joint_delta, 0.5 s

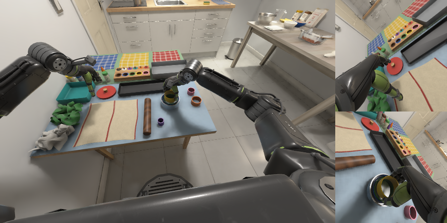R joints 65 34 -63 95 57 -69 22, 557 -94 70, -1 0 -100, 84 54 -1, 67, tips 15 7 124, 22 89 125, 4 89 125, -12 84 122, -27 82 111. L joints 79 53 -68 94 61 -75 39, 583 282 153, -1 0 -100, -100 0 1, 96, tips 15 12 123, 21 -106 124, 4 -106 125, -13 -107 122, -28 -104 102. Torso joints 337. Base. Camera 97 -10 518, 60 -9 -79, -14 -99 0

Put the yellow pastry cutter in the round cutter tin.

R487503497501491512500485t501514500i500491500m500495500r500500500l499503498 B500500500
